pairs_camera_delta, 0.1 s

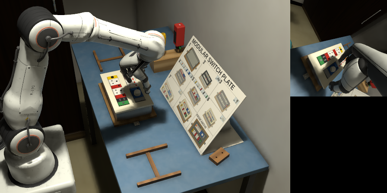R -30 -49 1540, 21 66 73, -69 -42 58, 56, tips 21 13 177, 21 121 178, 9 62 105, -14 57 93, -30 55 84. Base. Camera 1155, -1 -74 -67

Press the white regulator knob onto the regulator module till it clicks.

position x=-43 y=-19 z=-37 rotation rx=+0.0 ry=-0.1 rz=+0.2 grip=+1 thumb thumb_x=+0 thumb_y=+0 thumb_z=+0 index index_x=+0 index_y=+0 index_z=+0 middle middle_x=+0 middle_y=+0 middle_z=+0 ring ring_x=+0 ring_y=+0 ring_z=+0 little little_x=+0 little_y=+0 little_z=+0 | base forward=+0 left=+0 turn_left=+0.0
